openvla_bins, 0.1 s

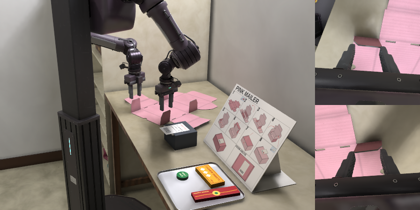R 43 8 1887, 0 92 39, -74 26 -62, 48. L -119 -53 2037, 1 92 39, 69 -29 67, 47. Base. Camera 827, 0 -92 -38

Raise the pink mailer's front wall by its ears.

128 129 127 128 128 128 112 128 129 127 128 128 128 110 128 128 128
